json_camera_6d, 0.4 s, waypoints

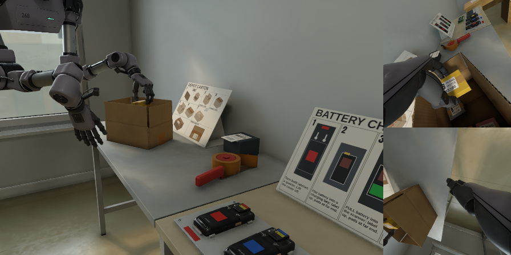R -365 -38 1050, 1 -13 99, 8 99 13, 30, tips 56 104 74, 30 143 97, 5 154 102, -20 144 97, -44 122 85. L -237 -126 1319, 0 99 17, -86 -9 50, 49, tips 15 -14 125, 23 -78 125, 5 -77 125, -12 -43 56, -28 -40 51. Base. Camera 434, 1 -96 -26
{"right": {"position": [-0.365, -0.038, 1.050], "rotation": [0.997, -0.077, -0.025, 0.080, 0.989, 0.125], "gripper": 0.030, "thumb": [0.056, 0.104, 0.074], "index": [0.030, 0.143, 0.097], "middle": [0.005, 0.154, 0.102], "ring": [-0.020, 0.144, 0.097], "little": [-0.044, 0.122, 0.085]}, "left": {"position": [-0.237, -0.126, 1.319], "rotation": [-0.507, 0.141, -0.850, -0.862, -0.089, 0.499], "gripper": 0.049, "thumb": [0.015, -0.014, 0.125], "index": [0.023, -0.078, 0.125], "middle": [0.005, -0.077, 0.125], "ring": [-0.012, -0.043, 0.056], "little": [-0.028, -0.040, 0.051]}, "base": [0.000, 0.000, 0.000]}

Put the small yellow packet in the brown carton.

{"right": {"position": [-0.366, -0.038, 1.050], "rotation": [0.997, -0.078, -0.024, 0.080, 0.989, 0.126], "gripper": 0.030, "thumb": [0.056, 0.104, 0.074], "index": [0.030, 0.143, 0.096], "middle": [0.005, 0.154, 0.102], "ring": [-0.020, 0.144, 0.097], "little": [-0.044, 0.122, 0.085]}, "left": {"position": [-0.237, -0.023, 1.334], "rotation": [-0.514, 0.069, -0.855, -0.825, -0.311, 0.471], "gripper": 0.034, "thumb": [0.016, -0.032, 0.121], "index": [0.022, -0.069, 0.124], "middle": [0.005, -0.069, 0.123], "ring": [-0.012, -0.043, 0.056], "little": [-0.027, -0.040, 0.051]}, "base": [0.000, 0.000, 0.000]}
